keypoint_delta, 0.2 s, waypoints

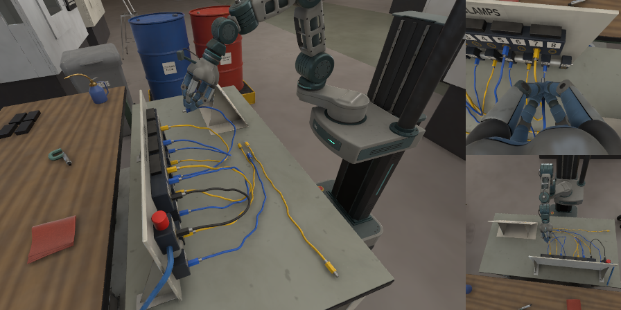R -175 375 734, -53 81 -25, 23 42 88, 1, tips 0 -7 158, 9 0 159, 0 14 160, -14 0 160. Base. Camera 632, -4 65 76, 100 6 0

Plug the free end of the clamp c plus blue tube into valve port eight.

R454511488497502514497498505t500528480i458500466m500458466r543500467 B500500500
